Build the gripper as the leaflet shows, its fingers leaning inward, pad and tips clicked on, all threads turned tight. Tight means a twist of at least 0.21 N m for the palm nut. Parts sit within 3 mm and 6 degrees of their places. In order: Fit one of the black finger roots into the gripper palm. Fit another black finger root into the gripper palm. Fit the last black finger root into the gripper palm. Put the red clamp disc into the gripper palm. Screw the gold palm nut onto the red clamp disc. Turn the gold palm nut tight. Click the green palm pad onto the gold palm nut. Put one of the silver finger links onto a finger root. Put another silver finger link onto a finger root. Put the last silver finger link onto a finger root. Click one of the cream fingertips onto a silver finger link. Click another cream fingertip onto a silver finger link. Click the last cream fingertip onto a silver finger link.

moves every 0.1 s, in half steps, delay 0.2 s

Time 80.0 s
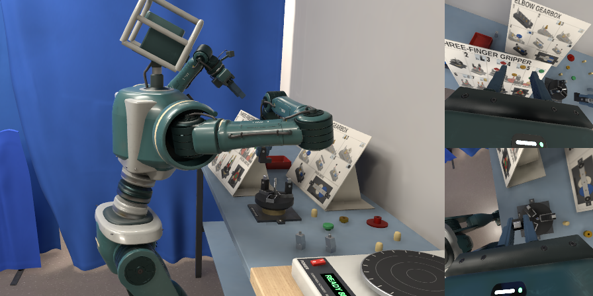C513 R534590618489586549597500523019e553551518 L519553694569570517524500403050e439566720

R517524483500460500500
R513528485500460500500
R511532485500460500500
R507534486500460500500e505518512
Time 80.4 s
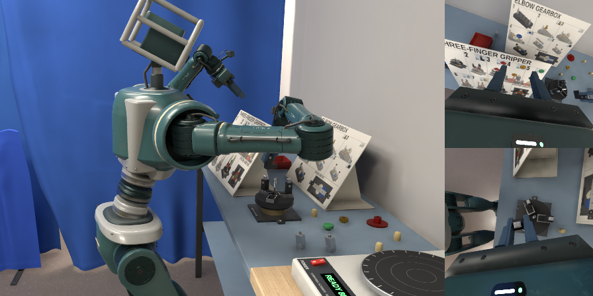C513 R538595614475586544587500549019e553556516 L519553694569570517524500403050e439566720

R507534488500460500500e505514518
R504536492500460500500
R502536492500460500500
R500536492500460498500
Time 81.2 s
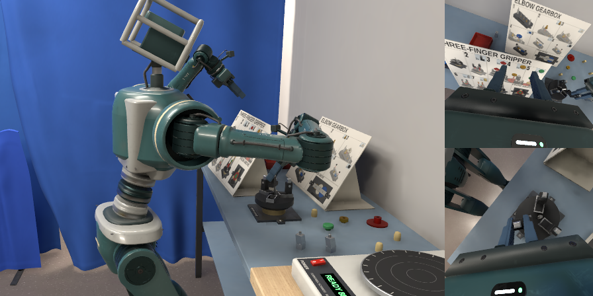C513 R540609610456586524546500589019e555565523 L519553694569570517524500403050e439566720

hold
hold
R500500502
hold
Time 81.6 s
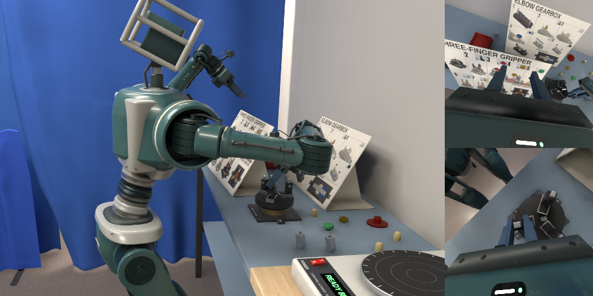C513 R540614609453586519537500593019e555567525 L519553694569570517524500403050e439566720

hold
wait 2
R500508500
R500516500
R500518500
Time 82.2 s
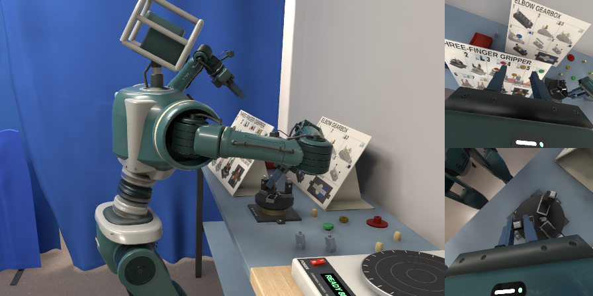C513 R540614610453586519537500593019e555567525 L519553694569570517524500403050e439566720

R500514500
R502510500
R502512500
R500518500
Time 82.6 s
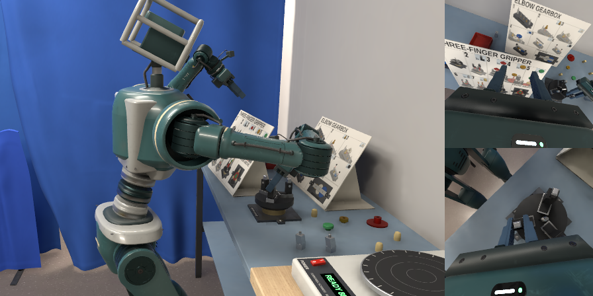C513 R540618610453586519537500593019e555569525 L519553694569570517524500403050e439566720

R500526500500500498500
R500518500
hold
R500508500500500500500
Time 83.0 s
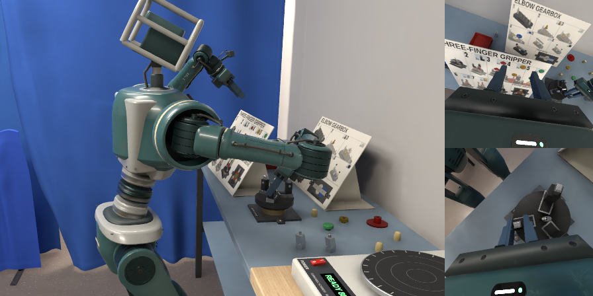C513 R540621610454587519537499593019e555571525 L519553694569570517524500403050e439566720

hold
R500508500500500500510
R500506500
R500500500
hold
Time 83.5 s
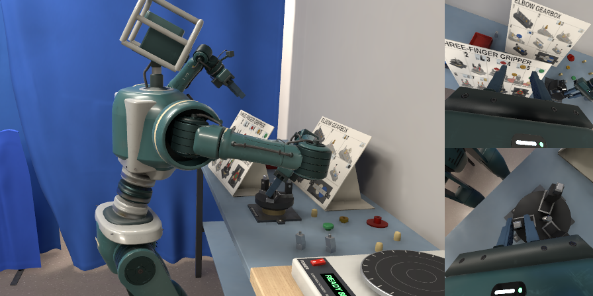C513 R540622609453586519537499593027e555571525 L519553694569570517524500403050e439566720

R500492500
R500468500
R506440500500502500500
R526442496502516502500
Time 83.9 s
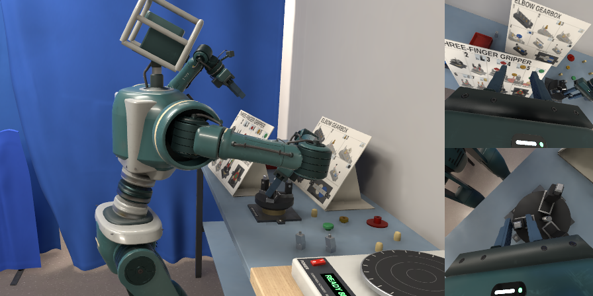C513 R540621609454586519537499593029e555571525 L519553694569571517524500403050e439566720

R549462491502530504521e496478470
R565482488502536506500
R573492488504536506500
R573500488504538506500
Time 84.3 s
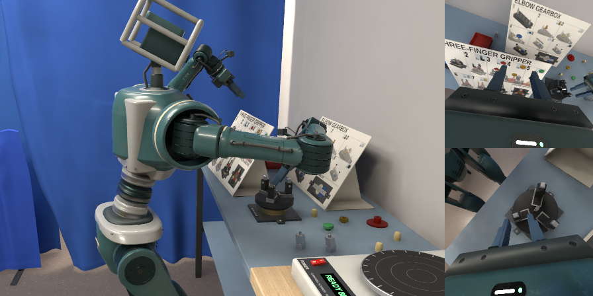C513 R547610608455585526549499587040e554566522 L519553694569570517524500403050e439566720

R573502488504538504500
R573502486504538504500
R575502486504538504500
R575504486504538504500
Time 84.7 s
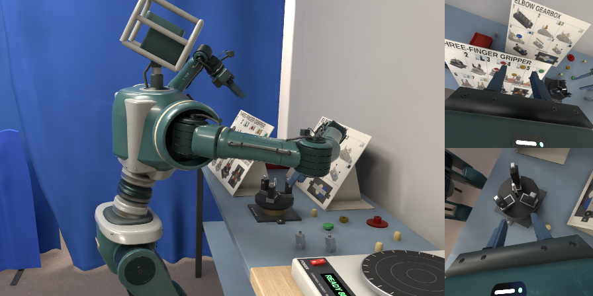C513 R562610606461583540571499571050e553566516 L519553694569570517524500403050e439566720

R575506486504538502500
R575506486506538502500
R575506486506538502500
R575508486506536502500
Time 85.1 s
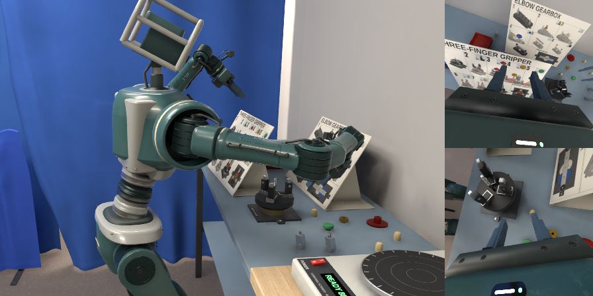C513 R578611603471580552587500549050e552567513 L519553694569570517524500403050e439566720

R577508486506536500500
R577508486506538500500
R577510484506538500500e500496498
R577512484506538500500e502496502
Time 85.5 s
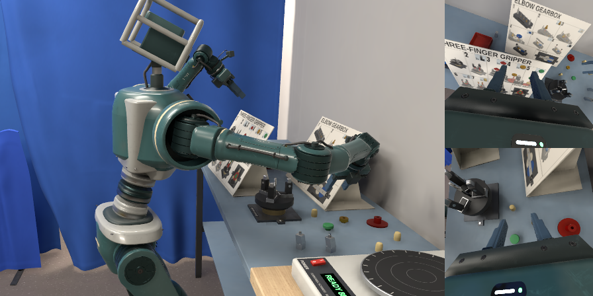C513 R594612600485577562597500524050e551569511 L519553694569570517524500403050e439566720

R577512486506538498500e504502506
R575516488504538498500e501514510
R575520486504538498500e501516512
R573526488506538498500e503512514
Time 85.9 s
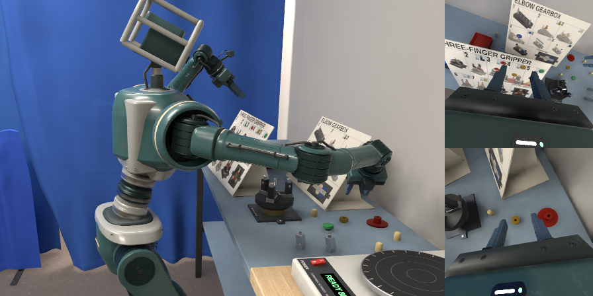C513 R610614597502574567600500497050e551569512 L519553694569570517524500403050e439566720

R567532492506536498500
R550538497506530498500
R532538504504522498500
R514526503502514498500
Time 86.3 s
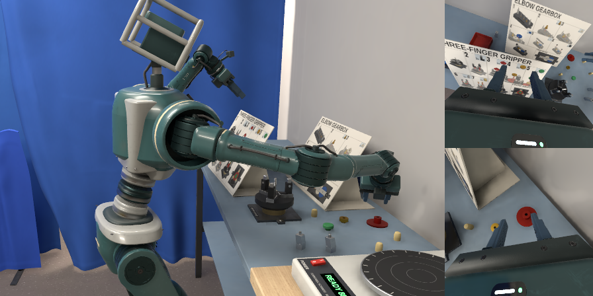C513 R624620595520572567596500471050e552572515 L519553694569570517524500403050e439566720

R504508502
hold
hold
hold
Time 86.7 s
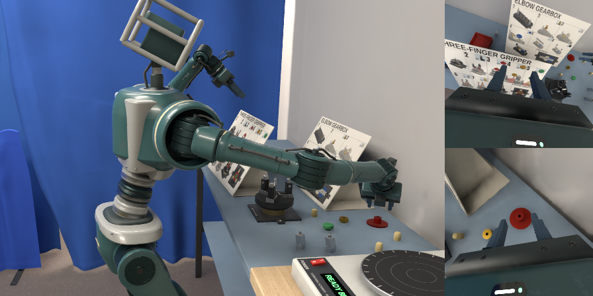C513 R627624595526570566593500463050e552574517 L519553694569570517524500403050e439566720

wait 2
R503516510
R505532518
R505542524
R507540522
R507540522
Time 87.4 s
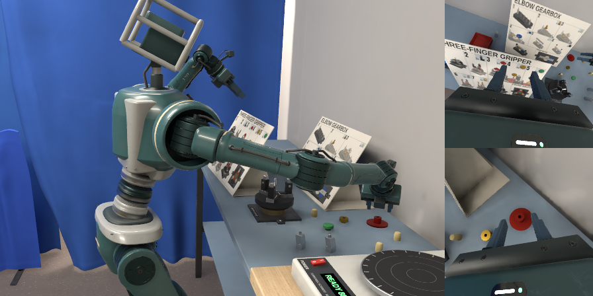C513 R628628597526571566593500464050e552576519 L519553694569570517524500403050e439566720

R509538523498500500486
R507530516
R503520510
R502508504
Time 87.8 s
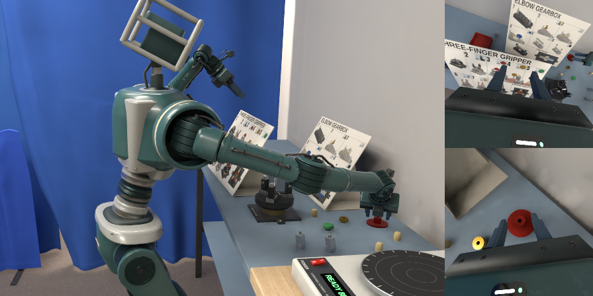C513 R629636602526571566593500463050e553581527 L519553694569571517524500403050e439566720

hold
hold
R500500500500500500464
hold
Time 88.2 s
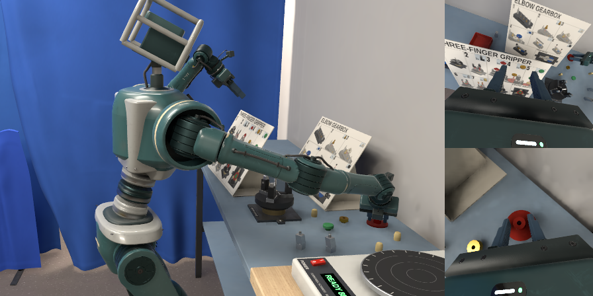C513 R630639603526571565593500463036e553582530 L519553694569570517524500403050e439566720

hold
hold
hold
hold
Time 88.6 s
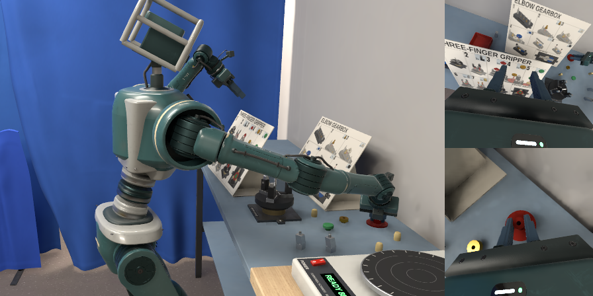C513 R630639603526571565593500463022e553582530 L519553694569570517524500403050e439566720

R498468502
R494432502
R478408505
R455408509
R433416514
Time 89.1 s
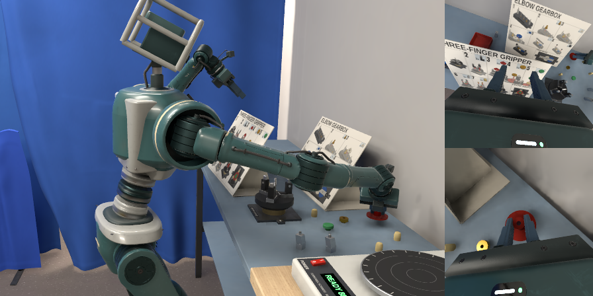C513 R629630603526571565593500463022e553578527 L519553695569571517524500403050e439566720

R419428517
R409442521
R402450524
R398460524e490460467
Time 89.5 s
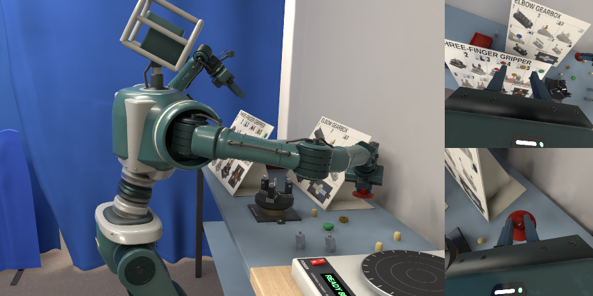C513 R614613606526571565593500463022e552568515 L519553694569570517524500403050e439566720

R396466524
R394472524
R392476524
R392478524
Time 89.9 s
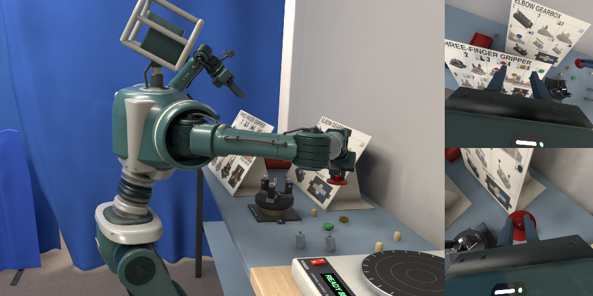C513 R593605611526571565593500463022e550560507 L519553694569570517524500403050e439566720

R394478526
R394482526
R392484526e509490521
R394490524e510488527
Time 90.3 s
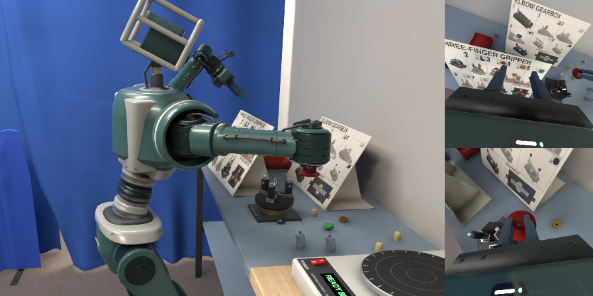C513 R571601616526571565593500463022e549557506 L519553694569571517524500403050e439566720

R405498523502500500500
R431516516
R461524510
R484520503
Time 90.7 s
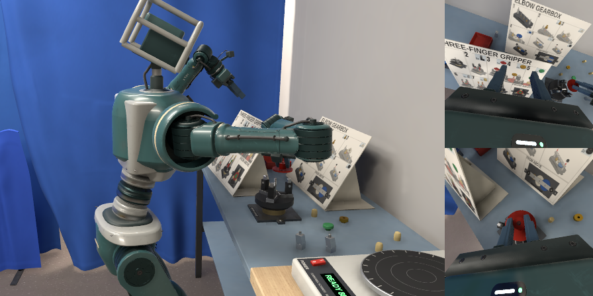C513 R550600621526571566593500464022e551556511 L519553695569571517524500403050e439566720

hold
hold
hold
hold
hold
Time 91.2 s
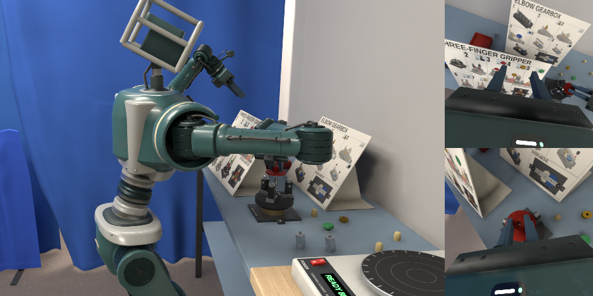C513 R547603622526571566593500464022e552558514 L519553694569570517524500403050e439566720

R500500500
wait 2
R500510500
R500520500
R500520500
R500514500
R500512500
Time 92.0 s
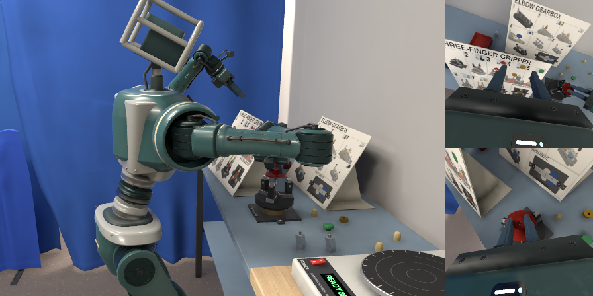C513 R547606622526571566593500463022e552559514 L519553694569571517524500403050e439566720

R500512500
R500516500
R500520500
R500514500
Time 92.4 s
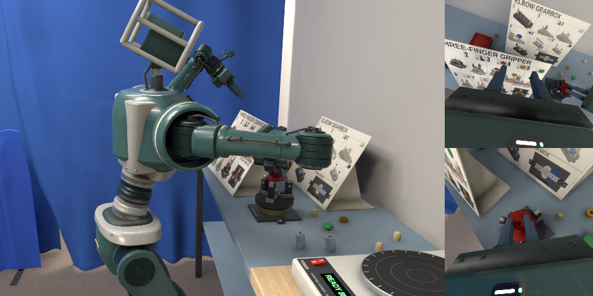C513 R547608622526571566593500463022e552561514 L519553694569570517524500403050e439566720

hold
hold
R500518500
R500536500
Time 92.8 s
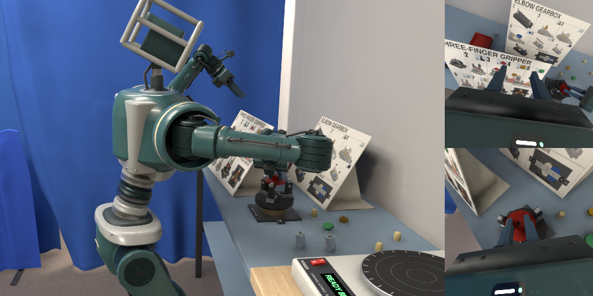C513 R547611622526571566593500463022e552563514 L519553694569570517524500403050e439566720

R500548500e500526502
R500544500e500520502
R498530500
R500516500
